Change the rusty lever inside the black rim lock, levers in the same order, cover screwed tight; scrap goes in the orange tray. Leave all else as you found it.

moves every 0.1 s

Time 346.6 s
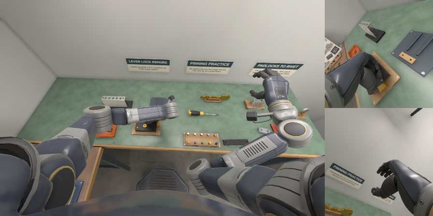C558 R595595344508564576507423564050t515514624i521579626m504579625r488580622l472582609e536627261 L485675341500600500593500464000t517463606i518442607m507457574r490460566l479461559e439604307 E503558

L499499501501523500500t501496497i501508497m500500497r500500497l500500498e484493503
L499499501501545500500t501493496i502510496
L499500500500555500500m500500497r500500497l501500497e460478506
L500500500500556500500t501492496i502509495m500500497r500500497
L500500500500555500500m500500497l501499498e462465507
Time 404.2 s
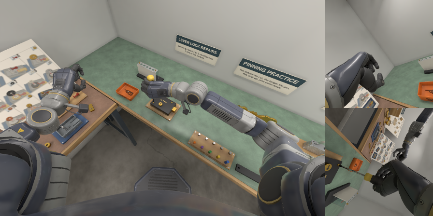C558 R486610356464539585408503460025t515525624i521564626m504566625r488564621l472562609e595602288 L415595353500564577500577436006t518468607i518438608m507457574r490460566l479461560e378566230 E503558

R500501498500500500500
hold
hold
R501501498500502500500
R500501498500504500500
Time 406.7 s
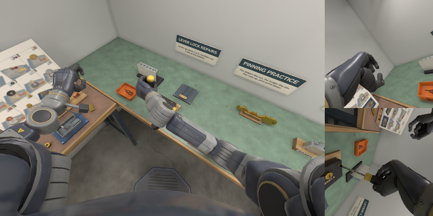C558 R486611356527539588404503528025t515525624i521564626m504566625r488564621l472562609e561622279 L415595353500564577500577436006t518468607i518438608m507457574r490460566l479461560e378566230 E503558

hold
hold
R500500499499503500500
R500500500499508500500
R499501500499515500500
R498501500500521500500
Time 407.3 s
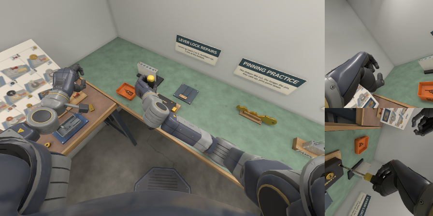C558 R486611356538539584408503540025t515525624i521564626m504566625r488564621l472562609e557621282 L415595353500564577500577436006t518468607i518438608m507457574r490460566l479461560e378566230 E503558

R498500500500518500500
R499500500499512500500
hold
hold
hold
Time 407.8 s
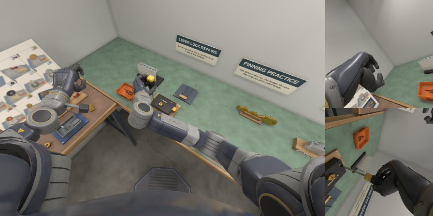C558 R486611356553539575418503556025t515525624i521564626m504565625r488564621l472562609e549618287 L416595353500564577500577436006t518468607i518438608m507457574r490460566l479461560e378566230 E503558

hold
R501500498500497500500
R502500498500494500500
R502500498500492500500
R502500498499492500500
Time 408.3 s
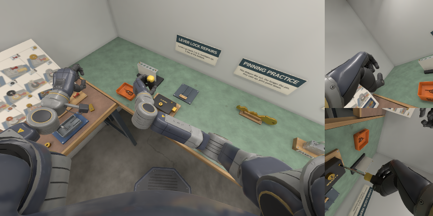C558 R486610356547539579414503550025t515525624i521564626m504565625r488564621l472562609e552619285 L415595353500564577500577436006t518468607i518438608m507457574r490460566l479461560e378566230 E503558

R502497499499495500500
R501493499
R501486499
R501482498
R501484499500497501500
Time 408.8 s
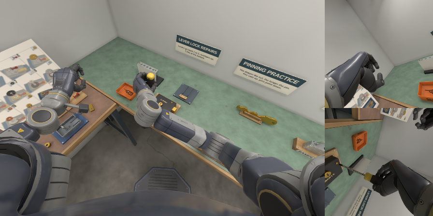C558 R486606355544539581411504546025t516525624i521564626m504566625r488564621l472562609e553618286 L415595353500564577500577436006t518468607i518438608m507457574r490460566l479461560e378566230 E503558

R501489499500494500500
R503494499500487500500
R503497499500480500500e526505490
R503498500500474500500
R503497500500469500500
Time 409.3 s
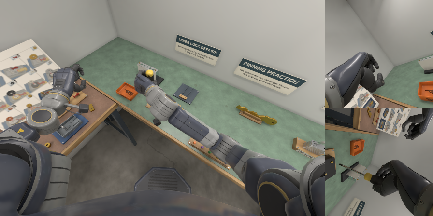C558 R485603356518540590402504518025t516525624i521564626m504566625r488564621l472562609e562620283 L415595353500564577500577436006t518468607i518438608m507457574r490460566l479461560e378566230 E503558

R503496500500469501500
R503496501501472501500
R503497502500473500500t500534486
R504498502499474500500
R504499503499476500500e521481512
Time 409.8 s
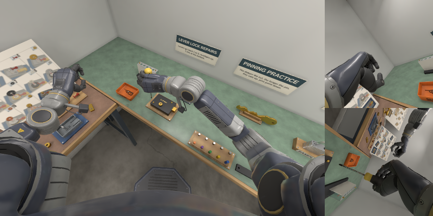C558 R484602357470540587406503466025t515525624i521564626m504566625r488564621l472562609e583611287 L415595353500564577500577436006t518468607i518438608m507457574r490460566l479461560e378566230 E503558

R504499504499475500500e501493508
R502498504500470500500e490495514
R501496504500465500500e487486525
R501495504500463501500e486475534
R501495505500465501500e483468537
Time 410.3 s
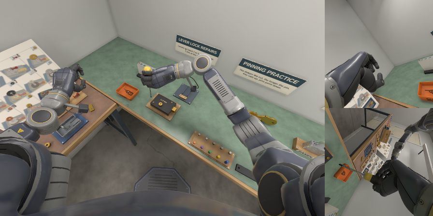C558 R484601359427540556440503420025t515525624i521564626m504566625r488564621l472562609e579604297 L415595353500564577500577436006t518468607i518438608m507457574r490460566l479461560e378566230 E503558

R501496504501472501500e481470533
R500496502501479501500
R500497501500487500500
R501499499500494499500
R501500499500498500500
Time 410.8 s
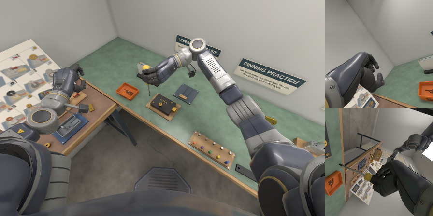C558 R483600359412539527471503404025t515525624i521564626m504566625r488564621l472562609e572593308 L415595353500564577500577436006t518468607i518438608m507457574r490460566l479461560e378566229 E503558

hold
R501499499
hold
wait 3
R501500498
hold
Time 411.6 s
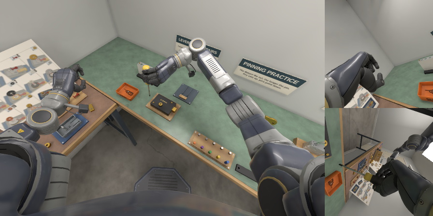C558 R483600359412539527471503404025t515525624i521564626m504566625r488564621l472562609e571593308 L415595353500564577500577436006t518468607i518438608m507457574r490460566l479461560e378566229 E503558

hold
hold
R504503496500500499500t499534487m500493498
R508507493
R510512491
R510515491501499499500
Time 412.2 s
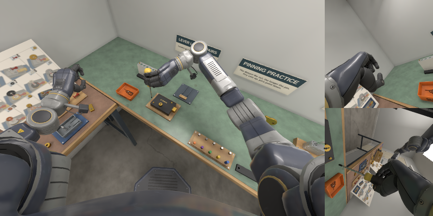C558 R485603357413540527471503404025t515525624i521564626m504566625r488564621l472562609e573595306 L415595353500564577500577436006t518468607i518438608m507457574r490460566l479461560e378566229 E503558

R507515494
R503513497
R501507498
hold
hold
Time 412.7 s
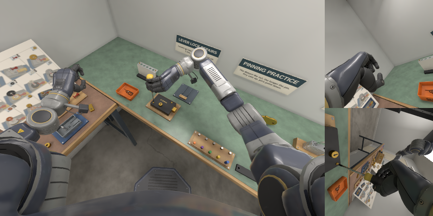C558 R487609356413541527472504404025t515525624i521564626m504566625r488564621l472562609e574598304 L415595353500564577500577436006t518468607i518438608m507457574r490460566l479461560e378566229 E503558

hold
hold
hold
R501499500
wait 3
R501500498
R501500497
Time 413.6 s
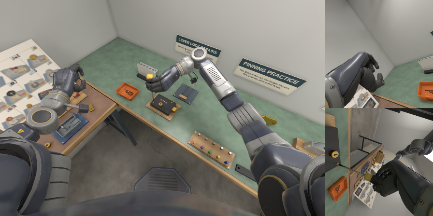C558 R487609356413541527472504404025t515525624i521564626m504566625r488564621l472562609e574598304 L415595353500564577500577436006t518468607i518438608m507457574r490460566l479461560e378566229 E503558

R501501498
hold
R501502499
R501503498
R501503498
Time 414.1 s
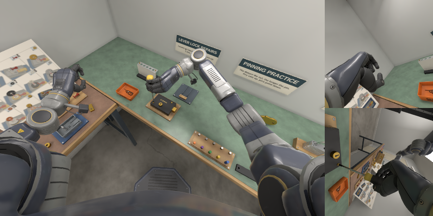C558 R487610356413541527472504404025t515525624i521564626m504566625r488564621l472562609e574599304 L415595353500564577500577436006t518468607i518438608m507457574r490460566l479461560e378566229 E503558

hold
R502500499
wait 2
R501500499
R501500499500501500500
Re503499500
R501500498500503500500
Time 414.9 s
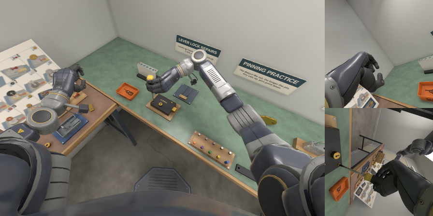C558 R487610356413541528471504404025t514525624i521564626m504566625r488564621l472562609e574599304 L415595353500564577500577436006t518468607i518438608m507457574r490460566l479461560e378566229 E503558

R501500498500508500500
R500500497500513500500
R500500496500517500500
R500499496500519500500
R500499496500518500500e509515478
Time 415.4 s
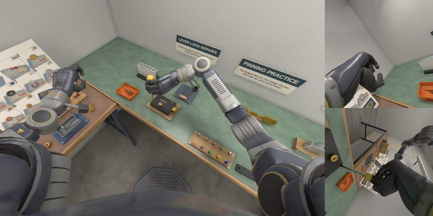C558 R487611356423541549448504415025t514525624i521564626m504566625r488564621l472562609e579607294 L415595353500564577500577436006t518468607i518438608m507457574r490460566l479461560e378566229 E503558

R500499497500515500500e507511483
R500499498500510501500
hold
R501499499500502500500
hold
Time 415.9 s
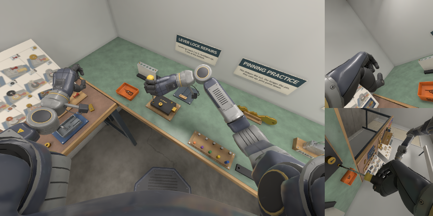C558 R487611356431541560435503424025t514525624i521564626m504566625r488564621l472562609e581611289 L415595353500564577500577436006t518468607i518438608m507457574r490460566l479461560e378566230 E503558

hold
R501499498500502500500
R501499498500504500500
R501499497500510500500
R499499497500516499500
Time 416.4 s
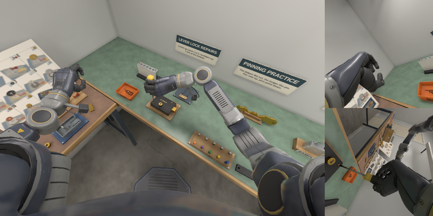C558 R487611355436541565429503429025t514525624i521564626m504566625r488564621l472562609e581612286 L415595353500564577500577436006t518468607i518438608m507457574r490460566l479461560e378566229 E503558

R499499496500519499500
R499499497500518500500
R500499498500513501500
R500499498500507500500
R501499498500503500500
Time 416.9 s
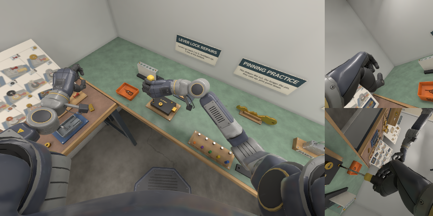C558 R487611356456541580413503450025t514525624i521564626m504566625r488564621l472562609e579617279 L415595353500564577500577436006t518468607i518438608m507457574r490460566l479461560e378566230 E503558

hold
hold
hold
hold
R501499499500503500500
R501499498500505500500
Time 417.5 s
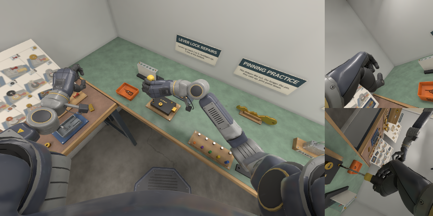C558 R487611356458540581412503453025t514525624i521564626m504566625r488564621l472562609e579618278 L415595353500564577500577436006t518468607i518438608m507457574r490460566l479461560e378566229 E503558

R499499497500511499500t501534487i499481493m501492497r499496498
R499499497500516499500
R498499497500519500500
R499499498500519500500r500498499l500498499
R500498498500513500500
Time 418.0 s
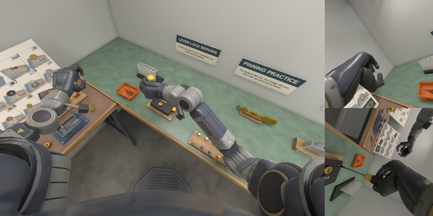C558 R486611355482541590402504479025t514525624i520564626m504565625r487564620l472562609e572623273 L415595353500564577500577436006t518468607i518438608m507457574r490460566l479461560e378566230 E503558

R501498498500508500500
hold
hold
hold
hold
R501499499500502500500
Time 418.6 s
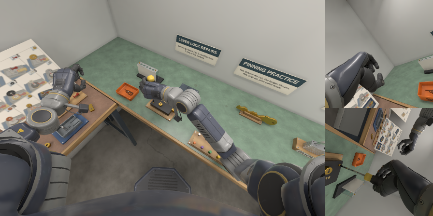C558 R486611355486541590401504483025t514525624i520564626m504565625r487564620l472562609e570624272 L415595353500564577500577436006t518468607i518438608m507457574r490460566l479461560e378566230 E503558

R500499499500505500500
R499499498500511500500
R499499498500517500500
R498499498500519500500
R498499498500519500500
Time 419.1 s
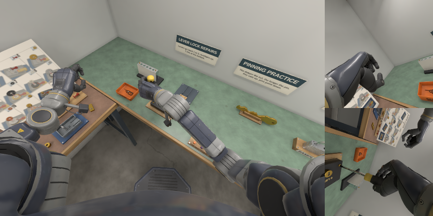C558 R486611355509541591400503508025t514524624i520564625m504565625r487564620l472562609e563625271 L415595353500564577500577436006t518468607i518438608m507457574r490460566l479461560e378566230 E503558

R500499499500514500500
R501498499500508500500m500493498r501499500l499498500
hold
hold
hold
hold
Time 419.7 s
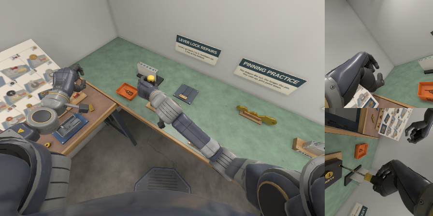C558 R486611355517541590402503517025t514525624i520564625m504565625r487564621l472562609e560625272 L415595353500564577500577436006t518468607i518438608m507457574r490460566l479461560e378566230 E503558

R501498498500503500500
R501499498500506500500
R500499499500512499500
R499499499500517499500
R498499499500519500500
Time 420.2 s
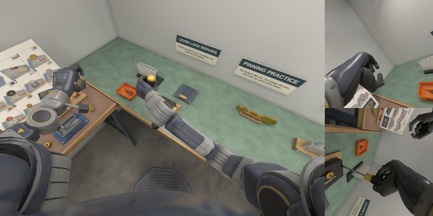C558 R486611356531540586405504532025t514525624i520564625m504565625r487564621l472561609e556624275 L415595353500564577500577436006t518468607i518438608m507457574r490460566l479461560e378566230 E503558

R499499500500519500500
R500499499500514500500
R500498498499508500500
R501498498499504500500
hold
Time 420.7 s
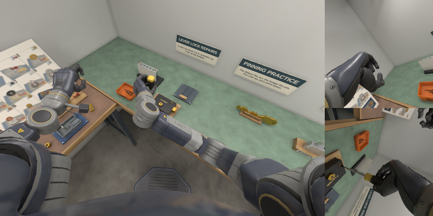C558 R486611355547541578413503550025t514524624i520564625m504565625r487564621l472561609e550621281 L416595353500564577500577436006t518468607i518438608m507457574r490460566l479461560e378566230 E503558

hold
hold
R501499498500498500500t503535487l498499500
R502499498500495500500
R503499497499493500500
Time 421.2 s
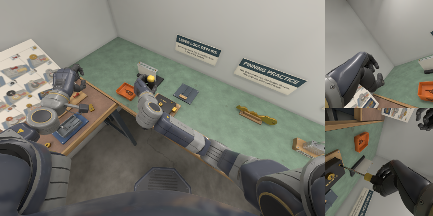C558 R486611356542540581411503545025t515525624i520564625m504565625r487564621l471561609e551622279 L415595353500564577500577436006t518468607i518438608m507457574r490460566l479461560e378566230 E503558

R502498497499493500500
R501494498
R501489499500499500500
R500482499
R501483498500500500500
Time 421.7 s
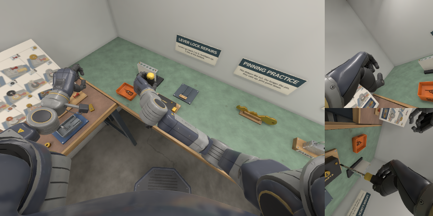C558 R486605355538541583408504540025t515525624i520565626m504566625r487564621l471562609e552622280 L415595353500564577500577436006t518468607i518438608m507457574r490460566l479461560e378566230 E503558

R502487499500496500500
R502492499500490500500t500534487i500480493l500499500
R503497500500481500500
R503498500500473500500e528503491
R504497500500471500500
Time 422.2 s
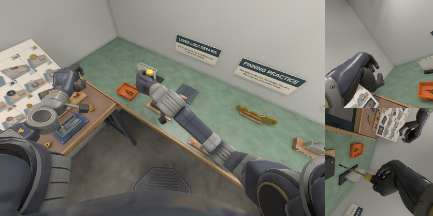C558 R485603356509541591400504508025t515525624i522565626m504566625r487565621l472563609e559623279 L415595353500564577500577436006t518468607i518438608m507457574r490460566l479461560e378566230 E503558

R504496501500471500500
R503497502500470500500
R504498503500471500500e524489510
R504498503499471500500e510491511
R503497504499468500500e501489517
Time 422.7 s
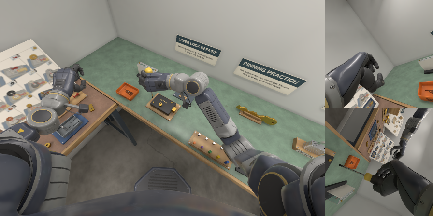C558 R485602358461541582411504455025t515525624i522565626m504566625r487565621l472563609e572619282 L415595353500564577500577436006t518468607i518438608m507457574r490460566l479461560e378566230 E503558

R502497504500463501500i499481493l501498499e502481529
R501496505500461501500
R502495506500462501500
R501495506500466501500
R500496504500472500500
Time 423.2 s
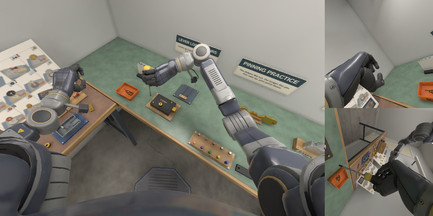C558 R484600359417540539458503409025t515525624i522565626m504566625r487565621l472563609e570604301 L415595353500564577500577436006t518468607i518438608m507457574r490460566l479461560e378566229 E503558

R500496502500481500500
R500497500500490500500
hold
hold
R502500499500500500500
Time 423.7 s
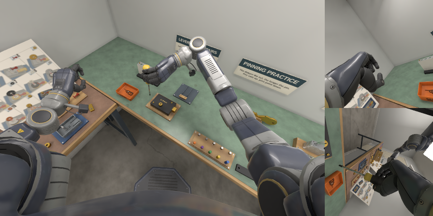C558 R483599359413541528471503404025t515525624i522565626m504566625r487565621l472563609e566596307 L415595353500564577500577436006t518468607i518438608m507457574r490460566l479461560e378566229 E503558

hold
hold
R502502497
R505506493
R509511491500500499500
